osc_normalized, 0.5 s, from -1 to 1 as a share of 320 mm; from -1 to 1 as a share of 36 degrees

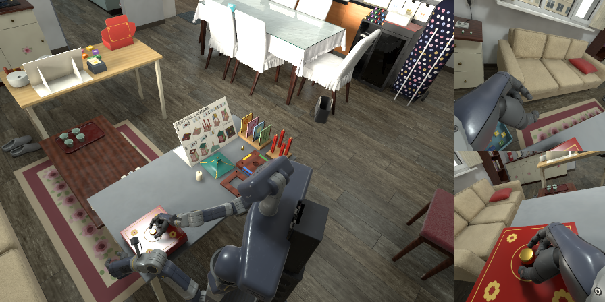R 508 105 88, 38 68 -63, 87 -50 -1, 26, tips 14 18 125, 15 75 125, 7 43 74, -10 40 65, -22 39 59. L 551 303 171, 72 -33 -62, -42 -91 -1, 13, tips 15 -27 124, 15 -67 126, 7 -44 74, -10 -40 66, -21 -39 59. Base. Camera -6 542 1315, 25 -64 -73, -91 -42 5

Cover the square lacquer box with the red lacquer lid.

[-0.033, -0.058, 0.185, 0.000, 0.000, 0.000, 0.19, 0.000, -0.014, 0.000, 0.000, 0.014, 0.000, 0.000, 0.000, 0.000, 0.000, 0.000, 0.000, 0.000, 0.000, 0.000, 0.000, 0.000, 0.000, 0.000, 0.000, 0.000, 0.74, 0.000, 0.000, 0.000, 0.000, 0.000, 0.000, 0.000, 0.000, 0.000, 0.000, 0.000, 0.000, 0.000, 0.000, 0.000, 0.000, 0.000, 0.000]
